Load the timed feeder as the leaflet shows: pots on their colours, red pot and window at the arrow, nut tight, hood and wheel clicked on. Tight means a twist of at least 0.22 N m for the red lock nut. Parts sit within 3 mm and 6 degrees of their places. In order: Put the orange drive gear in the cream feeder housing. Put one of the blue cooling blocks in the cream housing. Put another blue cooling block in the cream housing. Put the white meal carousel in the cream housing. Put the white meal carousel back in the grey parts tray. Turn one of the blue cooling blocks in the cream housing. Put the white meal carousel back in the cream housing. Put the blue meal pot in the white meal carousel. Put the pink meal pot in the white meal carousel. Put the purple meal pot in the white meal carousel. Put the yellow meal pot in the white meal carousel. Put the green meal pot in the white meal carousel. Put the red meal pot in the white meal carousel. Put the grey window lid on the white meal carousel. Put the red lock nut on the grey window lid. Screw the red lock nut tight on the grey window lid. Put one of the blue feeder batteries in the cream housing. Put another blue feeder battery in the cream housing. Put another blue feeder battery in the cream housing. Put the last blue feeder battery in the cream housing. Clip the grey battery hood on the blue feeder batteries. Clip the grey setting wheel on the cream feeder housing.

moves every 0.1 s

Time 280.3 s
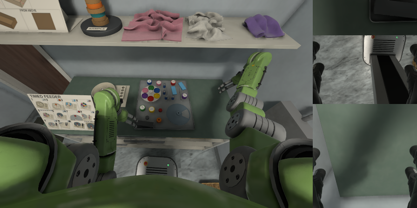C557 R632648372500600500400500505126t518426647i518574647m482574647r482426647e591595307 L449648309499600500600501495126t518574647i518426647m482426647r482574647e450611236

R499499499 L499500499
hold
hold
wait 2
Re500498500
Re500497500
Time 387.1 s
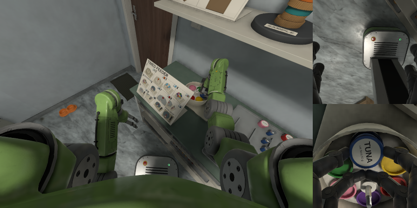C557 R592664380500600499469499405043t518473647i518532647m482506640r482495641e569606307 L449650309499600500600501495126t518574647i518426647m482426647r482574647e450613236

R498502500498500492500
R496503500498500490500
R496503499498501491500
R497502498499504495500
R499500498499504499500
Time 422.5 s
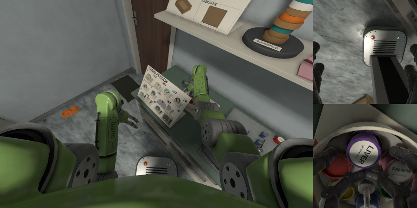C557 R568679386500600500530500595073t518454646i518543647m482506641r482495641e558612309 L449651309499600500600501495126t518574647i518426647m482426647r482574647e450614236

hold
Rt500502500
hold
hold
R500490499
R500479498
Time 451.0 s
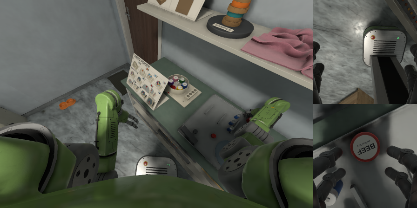C557 R678683330525597508531500405064t519460647i518540647m482540647r482460647e601612280 L449651309499600500600501495126t518574647i518426647m482426647r482574647e450614237

R503512500
R500509499
R499506499
R499502499
hold
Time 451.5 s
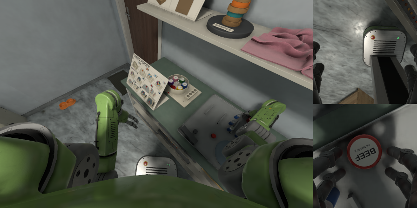C557 R679688330525597508531500405064t519460647i518540647m482540647r482460647e602611281 L449651309499600500600501495126t518574647i518426647m482426647r482574647e450614236

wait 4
R498498499
hold
hold
R499498499
hold
Rt500503500i500497500m500497500r500503500
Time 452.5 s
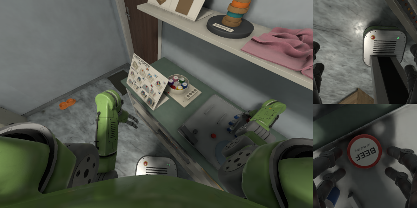C557 R679688330525596508531500405064t519460647i518540647m482540647r482460647e602611281 L449651309499600500600501495126t518574647i518426647m482426647r482574647e450614236

R499499499t500509500i500492500m500492500r500508500
R499500499t500512500i500488500m500488500r500512500
Rt500512500i500488500m500488500r500512500
Rt500513500i500488500m500488500r500513500
Rt500500499i500500499m500488500r500513500
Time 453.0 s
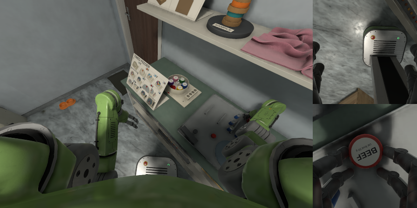C557 R679688330525596508531500405045t519471648i518532648m482524647r482477647e602611281 L449651309499600500600501495126t518574647i518426647m482426647r482574647e450614237

Ri500500499m500488500r500512500
R499498499t500510497i500488497m500494498r500506497
R499490499t500521495i500475493m500485493r500515492
R497481500501502500500t500528491i500464487m500477487r500523487
R489474503500508500500i500462486m500479489r500521489
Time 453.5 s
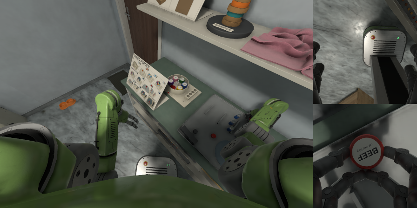C557 R678684330525596508529500404043t519473647i518533647m482506641r482495640e601612280 L449651309499600500600501495126t518574647i518426647m482426647r482574647e449614236

R480471507500515500500i500461485m500487493r500513493
R470472511500523500500i500462486r500512494
R464475514500529500500
R463481515499530500500
R465487514499528501500
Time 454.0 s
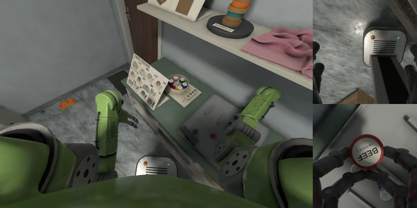C557 R663672336527596496486500401043t519473647i518532647m482506641r482495640e592614283 L449651309499600500600501495126t518574647i518426647m482426647r482574647e450614236

R471492512500524501500
R477496509500519501500
R486497504499511500500
R493498501499504500500
hold
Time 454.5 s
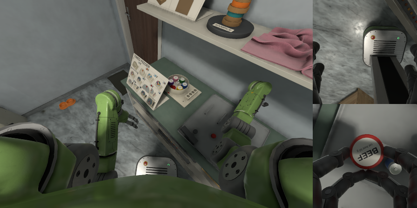C557 R655670339525596490464500407043t519473647i518532647m482506641r482495640e588614287 L449651309499600500600501495126t518574647i518426647m482426647r482574647e450614236

R499499499
hold
B505505500
B513513500
B523523500
B532532501
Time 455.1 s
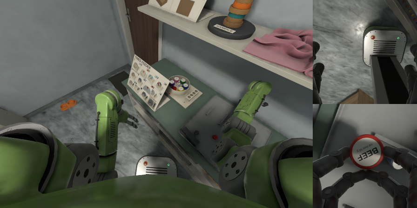C557 R654671340524597491464500407043t519473647i518532647m482506641r482495640e586614290 L448650310499600500600501495126t518574647i518426647m482426647r482574647e448614239

B539540501
B544545501
B546546501
B546546501
B544544501
